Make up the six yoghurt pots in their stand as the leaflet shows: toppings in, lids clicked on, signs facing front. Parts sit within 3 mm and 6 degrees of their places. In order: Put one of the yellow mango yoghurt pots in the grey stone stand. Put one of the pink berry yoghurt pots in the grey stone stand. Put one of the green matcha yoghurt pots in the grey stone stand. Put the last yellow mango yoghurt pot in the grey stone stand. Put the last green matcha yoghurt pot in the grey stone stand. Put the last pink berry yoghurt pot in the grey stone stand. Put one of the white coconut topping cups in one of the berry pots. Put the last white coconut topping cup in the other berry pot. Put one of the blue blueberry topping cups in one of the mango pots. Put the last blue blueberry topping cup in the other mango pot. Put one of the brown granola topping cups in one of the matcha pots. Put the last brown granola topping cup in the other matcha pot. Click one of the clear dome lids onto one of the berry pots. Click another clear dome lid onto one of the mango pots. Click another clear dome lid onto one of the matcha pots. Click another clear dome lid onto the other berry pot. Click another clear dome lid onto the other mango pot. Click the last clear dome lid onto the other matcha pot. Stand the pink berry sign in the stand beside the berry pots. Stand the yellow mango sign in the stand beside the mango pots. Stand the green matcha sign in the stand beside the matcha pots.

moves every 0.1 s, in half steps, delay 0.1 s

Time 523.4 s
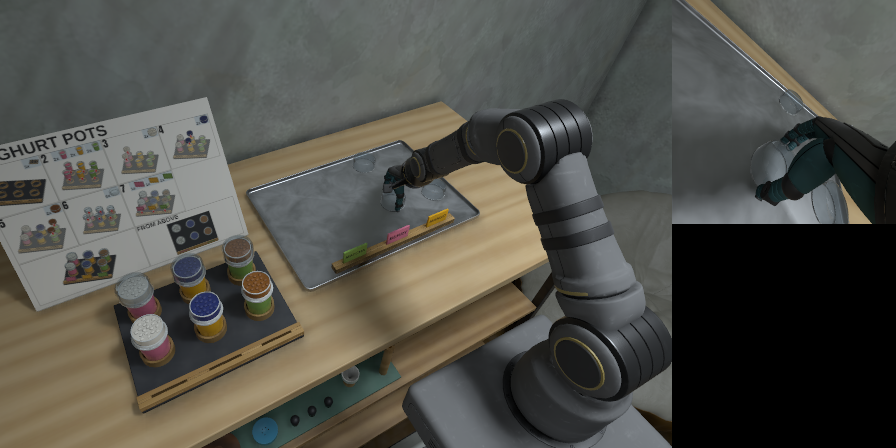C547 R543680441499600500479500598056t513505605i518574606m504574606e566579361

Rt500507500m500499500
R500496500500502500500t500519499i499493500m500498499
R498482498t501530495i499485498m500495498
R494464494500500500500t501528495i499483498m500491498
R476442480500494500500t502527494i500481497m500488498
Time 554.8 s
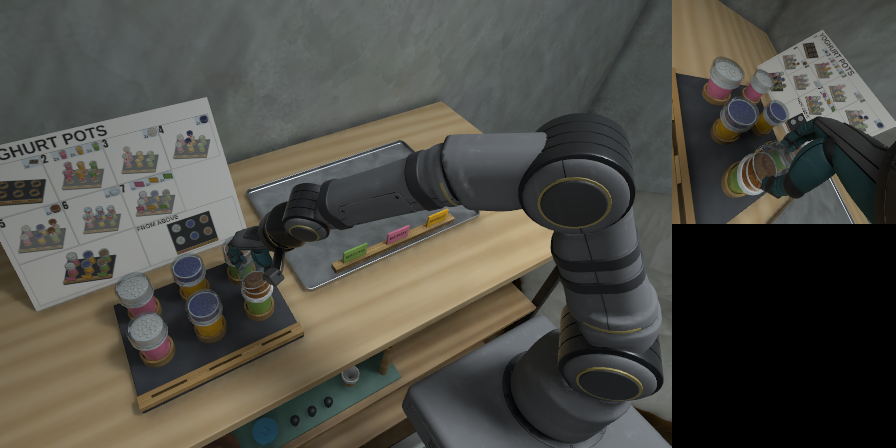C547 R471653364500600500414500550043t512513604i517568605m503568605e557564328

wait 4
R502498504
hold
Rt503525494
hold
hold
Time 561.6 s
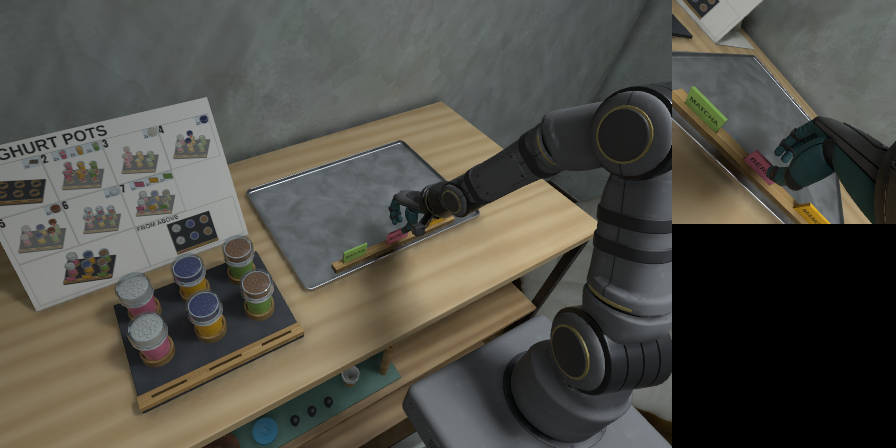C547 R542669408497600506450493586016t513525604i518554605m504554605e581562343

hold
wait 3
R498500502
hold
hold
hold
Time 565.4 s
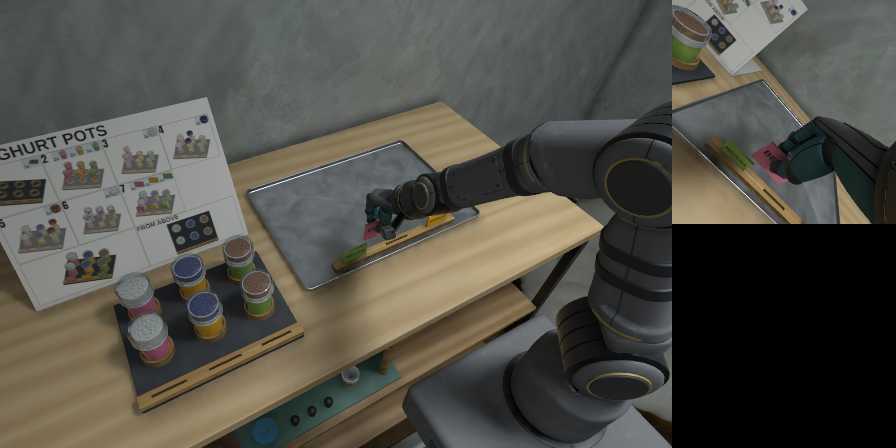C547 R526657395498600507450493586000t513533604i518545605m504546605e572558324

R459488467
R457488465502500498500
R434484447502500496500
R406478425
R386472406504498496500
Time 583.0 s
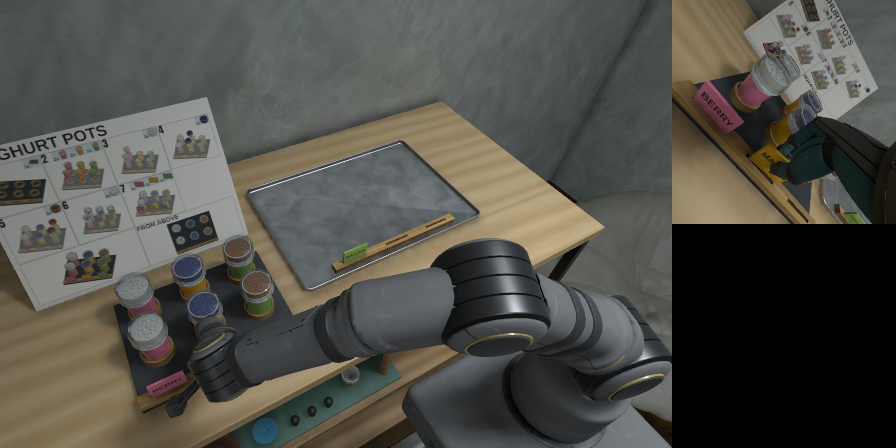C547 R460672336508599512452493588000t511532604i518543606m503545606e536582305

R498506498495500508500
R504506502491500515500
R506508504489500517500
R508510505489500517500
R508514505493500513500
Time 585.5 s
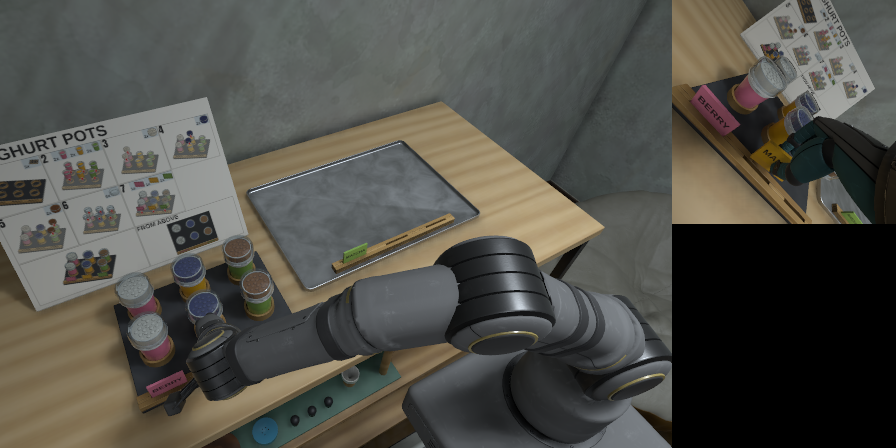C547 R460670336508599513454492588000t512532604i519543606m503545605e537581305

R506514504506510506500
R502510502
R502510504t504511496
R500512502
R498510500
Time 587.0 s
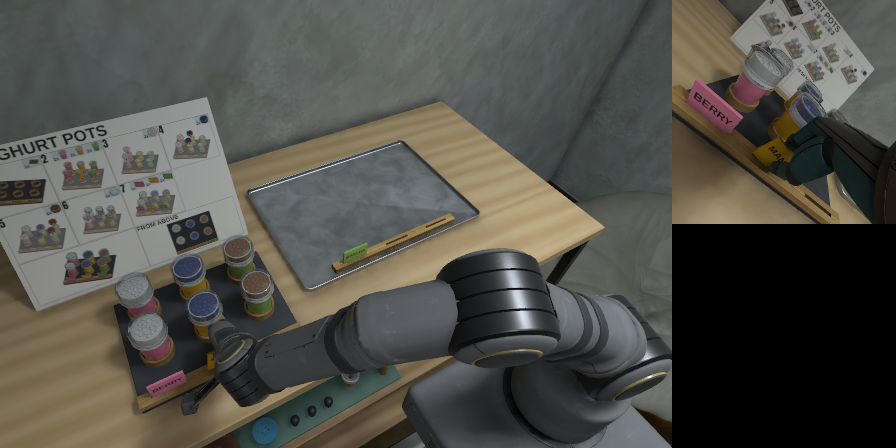C547 R461676336492599508459490591000t513532604i518543606m503545605e537581303

hold
R502488504i500493497
R502474502
R502466502502500498500e512486499
R500468502504500496500
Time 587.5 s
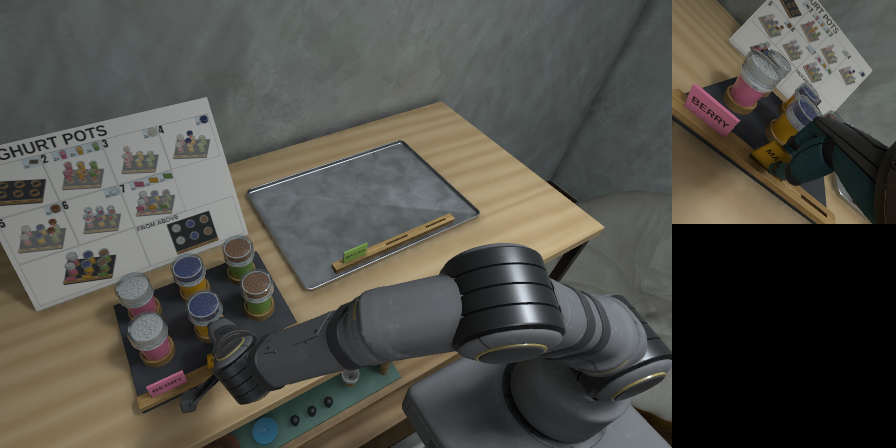C547 R461673336493599508459490591000t513530605i518541605m504544605e539579303

R500480500505500492500
R498492500505500488500
R498500500507500487500
R498502500507500487500i499496498m500497499
R500502500507500489500
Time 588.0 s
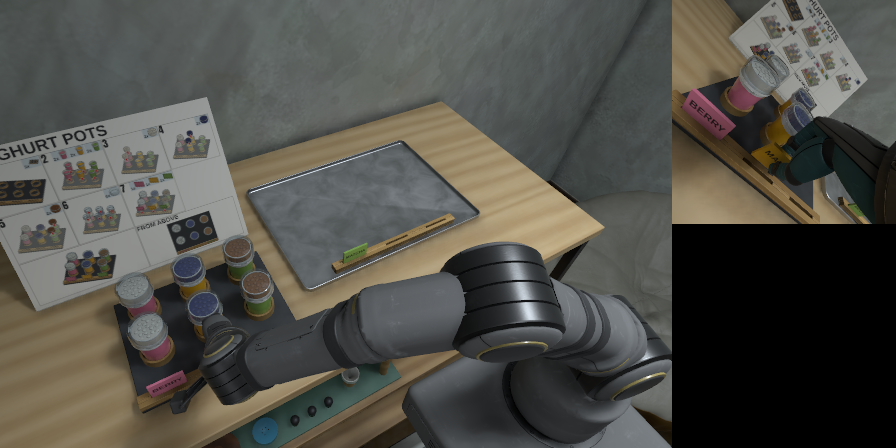C547 R461671336501599513458489590000t513530605i518541605m503544605e537581303

R500500500505500490500
hold
R500500502
hold
hold
R500500502499502492500
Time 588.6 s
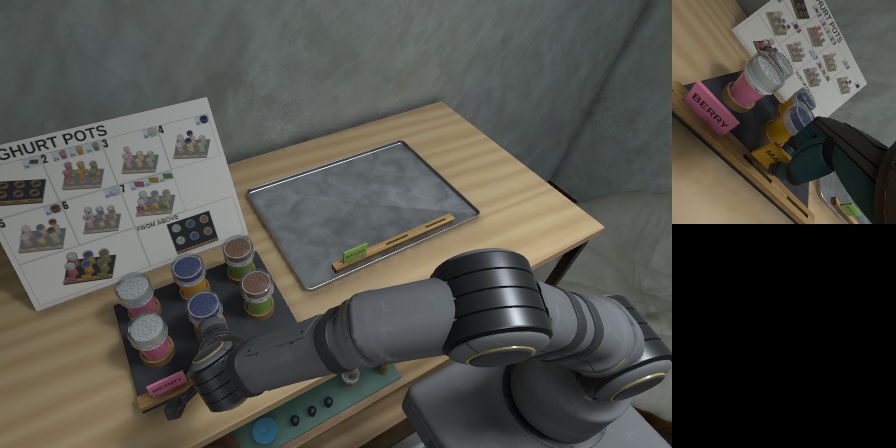C547 R461671336506599515458489590000t513530605i518541605m503544605e536582303

R498504504499504482500t501513495
R498506504498506474500
R498508502496504474500
R500506502
R500506504
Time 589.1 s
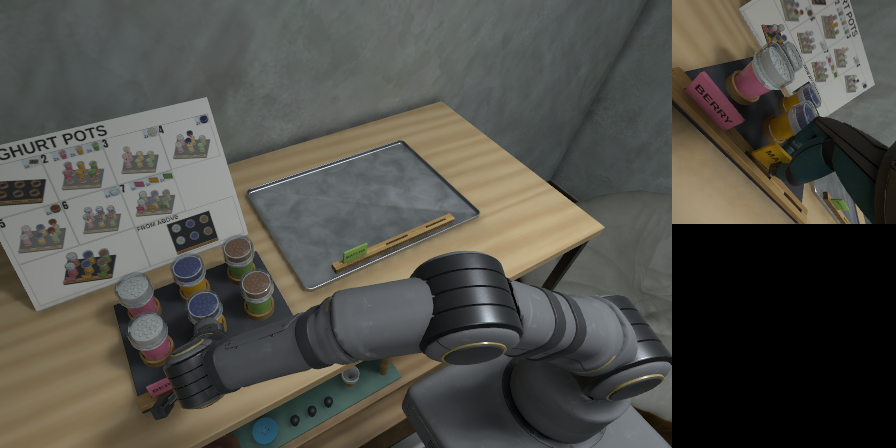C547 R461672336522597513459497591000t512530604i518541605m503544605e532588307

R502508502500500498500
R500510500
R498510500500500500500
R496506498498500504500
R498504500495500510500
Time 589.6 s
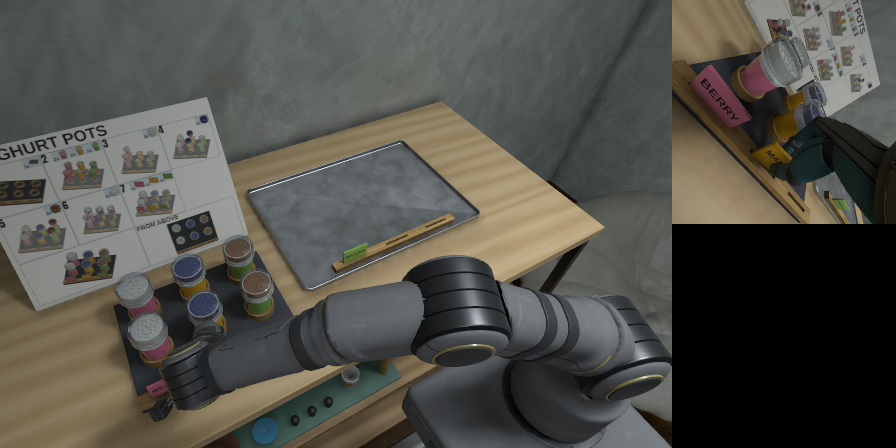C547 R460674336522597513459497591000t512530604i518541605m503544605e531590307

R502504502493500515500
R504506504489500517500
R506508504489500517500
R506510506493500513500
R506510504497500508500
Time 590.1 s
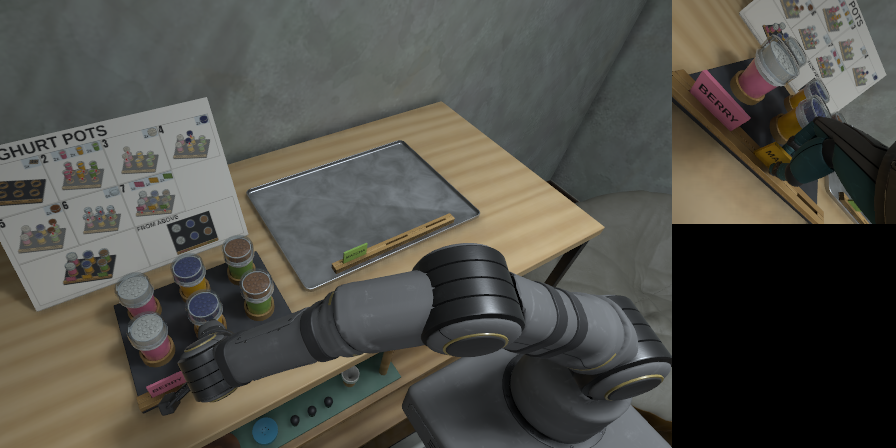C547 R460676336511599507460498591000t512530604i518541605m503544605e533585308

R504508504
R502502502
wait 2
Rt501506498i500498499m500498499
Rt501500500i500501500m500499500
R502502502500502500500t500499500m500501500
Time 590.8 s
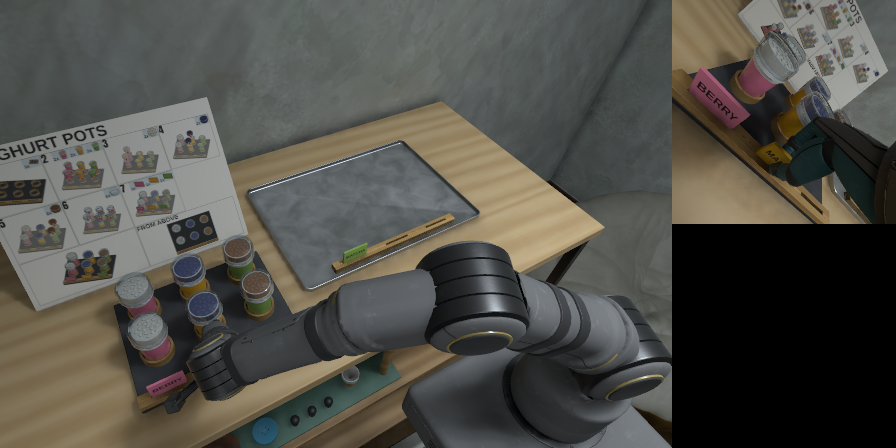C547 R461677337509599506460498591000t512530604i518542605m503544605e534585307

Rt500498500i500502501m500502500
Rt500498500i500503501m500503500
R502500502500502498500t500497500i500504501m500503500
R502486502t500492500i500516501m500509500e504496494
R502466502i500516499
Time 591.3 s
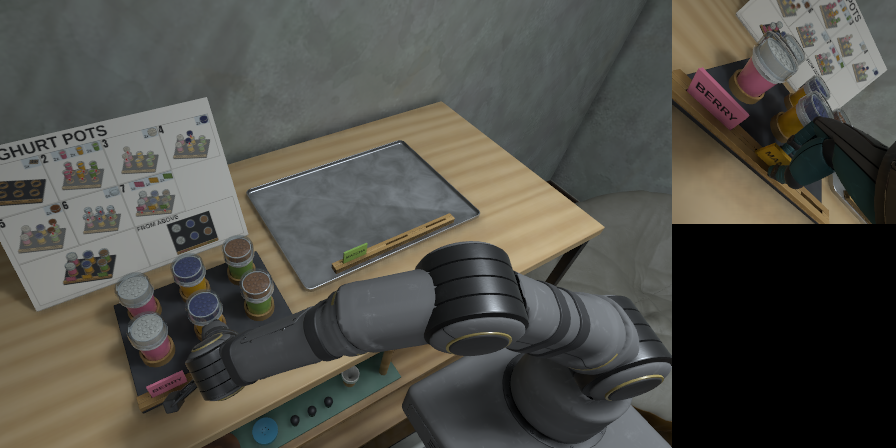C547 R461677337510599506461498592009t512526604i518546607m503549605e534585307

R502434502t500496500
R507408508t501501500i500503499m500502500
R524392526500498502500t501503500i500498500
R546392547500496504500
R572422573500496504500e576430522
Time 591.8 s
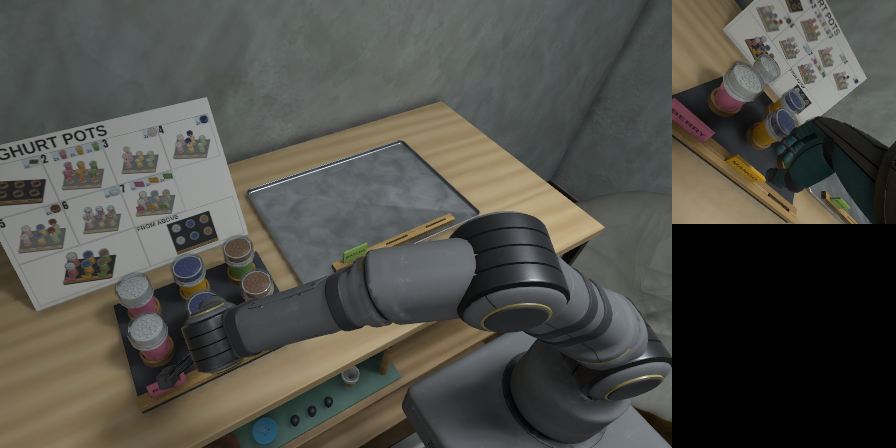C547 R465656341508599506460498592018t513524604i518555605m503554605e543573310

R587460590500496504500e576440522
R598494601500496504500e568454525
R600512605500494506500e560464527
R602522604498494506500e552472526
R602524604498494506500
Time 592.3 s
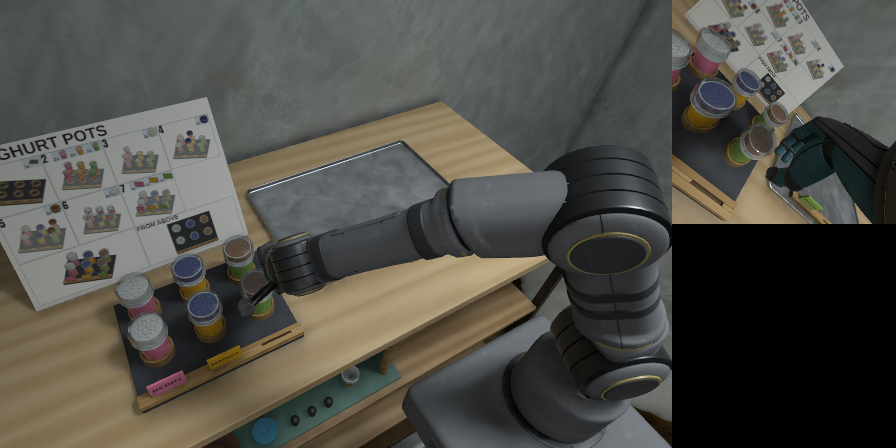C547 R486654363503600506456496590017t513524604i518555605m503554605e559562316

R602524604500494504500
R600524601500494504500
R589522589500496504500
R574520577500496506500
R565520567500496504500e480508498
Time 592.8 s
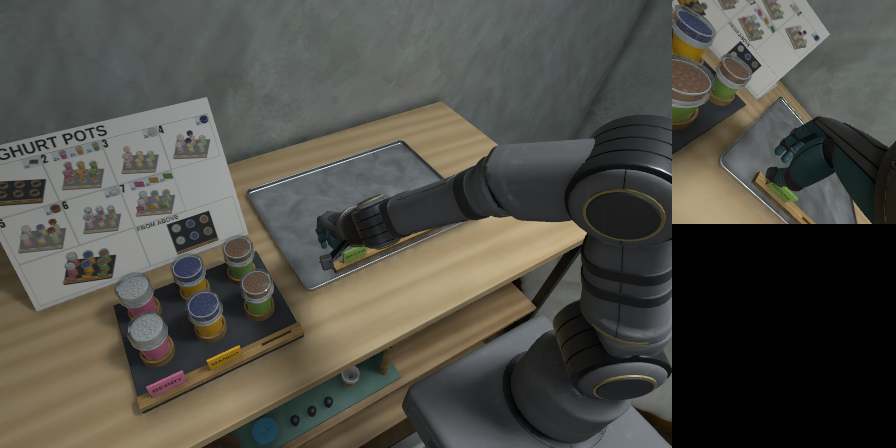C547 R508659385499600507452494588017t513524604i518555605m503554605e565560321

R554524550498498500500e489506517
R539522535498498500500
R526518528500498502500
R522516528502498504500
R518518523
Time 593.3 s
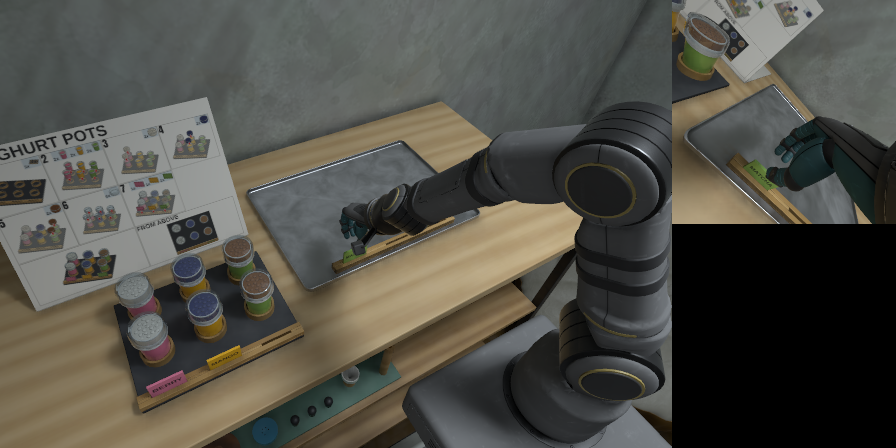C547 R516664393498600506451494587017t513524604i518555605m503554605e565561327

R511526513
R502528506
R500520500
hold
hold
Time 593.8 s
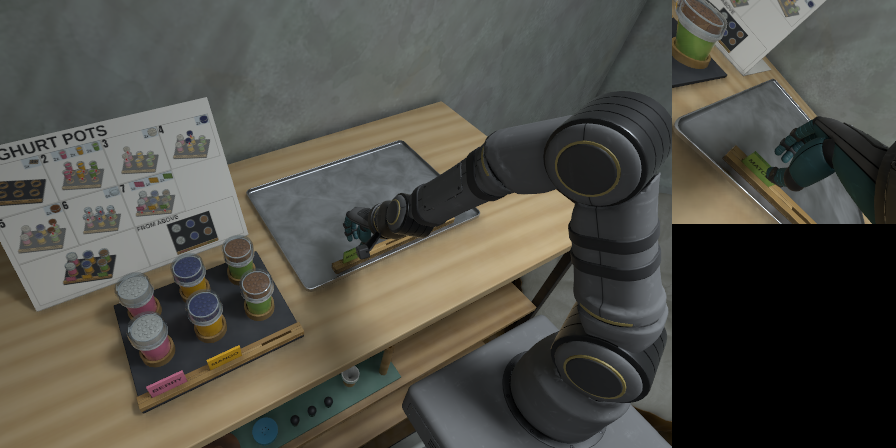C547 R518669395497600506451493587017t513524604i518555605m503554605e566562335

hold
R502516500i500499500m500498500
R502530500t500504500i500495500m500495500
R502538500m500495500
R502536500i500495500m500495500
R502524500500498502500t500504500i500495500m500495500
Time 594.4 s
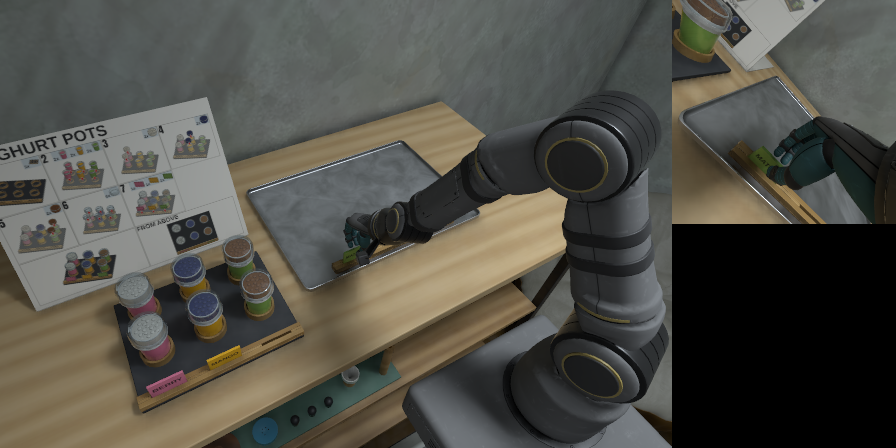C547 R518674395497600506451493587010t513527604i518550605m503550605e565565340

Ri500495500m500495500
Rt500504500i500495500m500494500
Rt500504501i500495500m500499500
Rt500504500i500499499
Rt500502499i500497498m501497498
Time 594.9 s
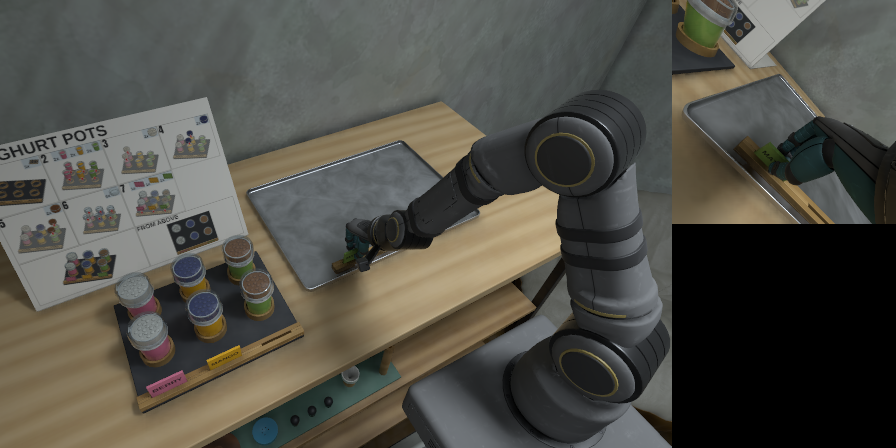C547 R518676395496600506450492586002t513531605i518545606m503546606e565565341

R500500500t500505497i499494497m501495498
Rt501509496i499491497m501493497
Rt501510496
Rm500495498
hold
R502496500
R502482500
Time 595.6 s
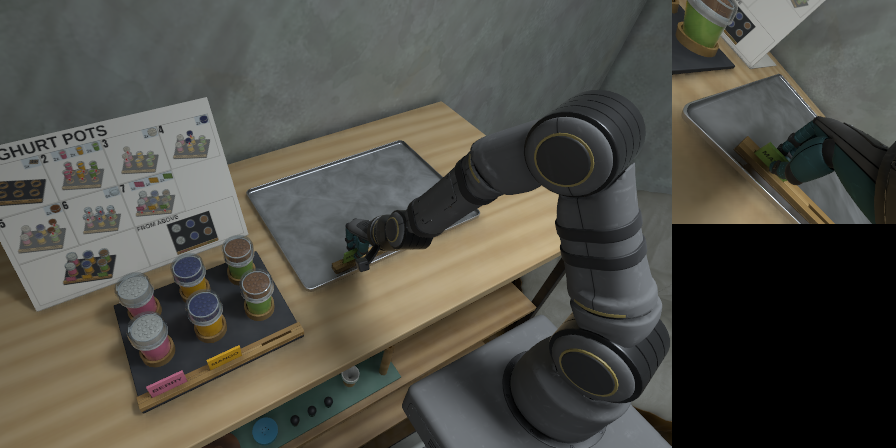C547 R518677395496600506450493586000t513532604i518544606m504545606e565565341

R502466500
R500440496500500498500
R491426489
R471434466500500498500
R454458445502500496500
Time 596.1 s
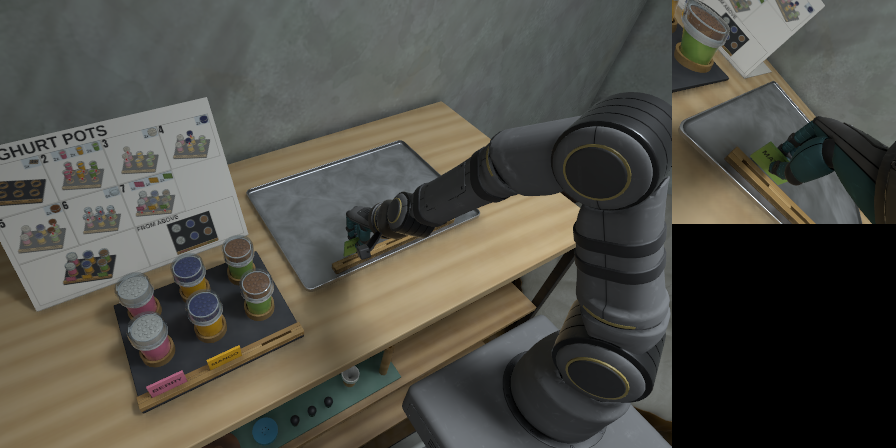C547 R517665393497600506450493586000t513532604i517544605m504544606e567561333

R440476428504500494500
R429488411503500492500
R422496398503502492500
R417502388503502490500
R415506388505500490500
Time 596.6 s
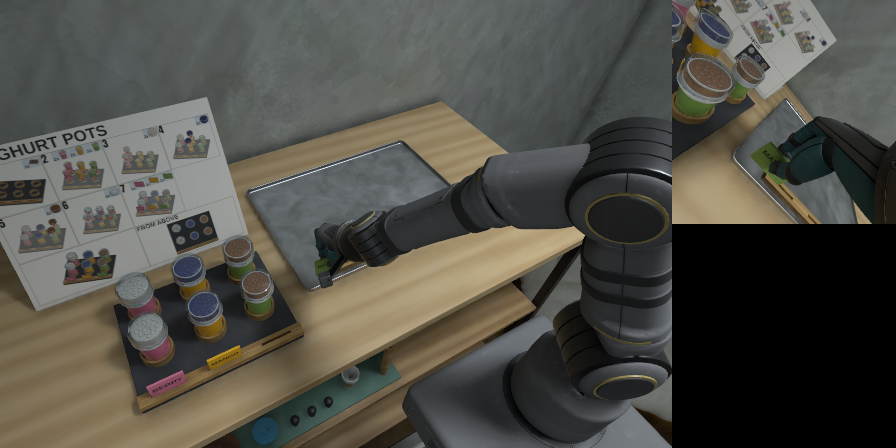C547 R500661372503599510450493587000t513532604i517544605m504544606e563561319

R415506390505500492500
R420510396503500492500
R431520411502500494500
R449532434502498496500
R471536464
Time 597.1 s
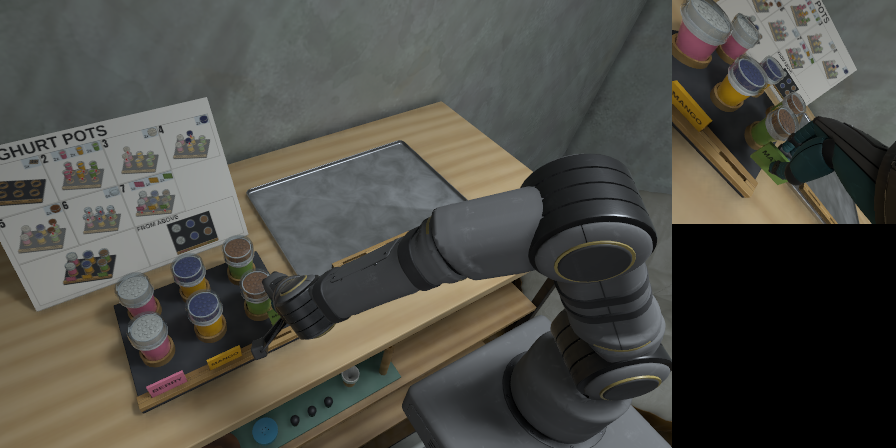C547 R482665349510599513450494586000t513532604i517544605m504544606e551567313

R489534487
R500520500500500500500
hold
hold
R500500502
R500500504502496502500e499500490
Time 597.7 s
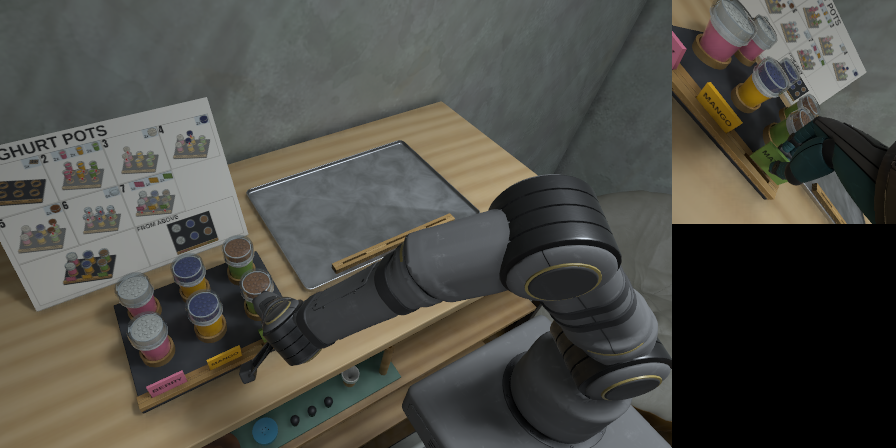C547 R481669347510599513449493586000t513532604i517544605m504544606e548569312

R500502504502492504500
R502504502
R502506502
R502508502
R500510502
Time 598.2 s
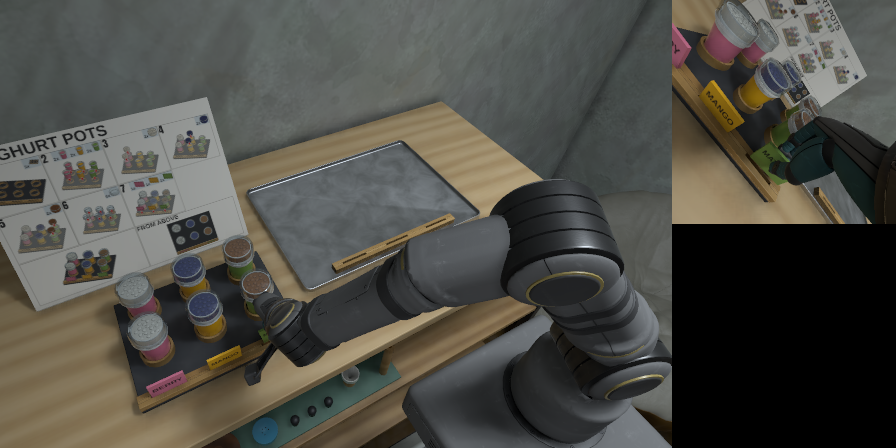C547 R481671347508599515446492584000t513532604i517544605m504544606e547569311

R498510500
R496506498500500502500
R498504498497500508500
R502504502491500515500
R506506506489500519500
